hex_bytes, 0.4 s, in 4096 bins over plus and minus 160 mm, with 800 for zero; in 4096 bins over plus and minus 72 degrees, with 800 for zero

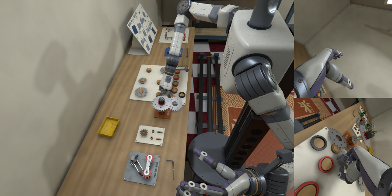R 42 880 831, -25 96 11, -17 6 -98, 10, tips 17 29 107, 18 65 107, 6 43 75, -10 40 66, -22 39 60. L 67 442 167, -86 -14 49, 42 35 84, 96, tips 15 12 123, 21 -106 124, 4 -106 125, -13 -107 122, -28 -104 102. Base. Camera 890, -7 74 67, 100 9 0

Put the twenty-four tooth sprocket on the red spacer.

80B7FF82B800800800E7E8008148008007EC807800800800800800800800800800800800800800800800000800800800800800800800800800800800800800800800800800800
